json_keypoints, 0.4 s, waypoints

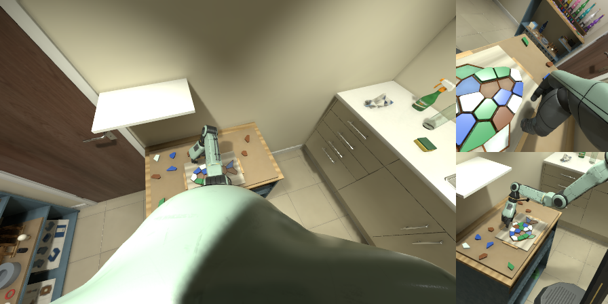R 615 83 90, 11 -12 -99, -23 96 -14, 31, tips 19 22 148, 20 91 150, 8 52 89, -13 49 79. Base. Camera 99 -12 986, 52 -9 -85, -17 -99 0
{"arm": {"points": [602.4, 97.8, 208.4, 621.4, 59.0, 93.6, 609.6, 107.7, 86.4], "thumb": [19.4, 21.8, 148.4], "index": [19.7, 90.7, 149.5], "middle": [7.5, 52.5, 88.5], "ring": [-13.3, 48.5, 79.0]}, "base": [0.0, 0.0, 0.000]}

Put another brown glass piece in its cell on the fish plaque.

{"arm": {"points": [676.5, 160.1, 204.2, 687.8, 125.4, 87.1, 703.9, 173.7, 85.4], "thumb": [19.2, 22.0, 148.4], "index": [19.6, 91.6, 150.4], "middle": [7.4, 52.5, 88.7], "ring": [-13.3, 48.6, 79.1]}, "base": [0.0, 0.0, 0.001]}
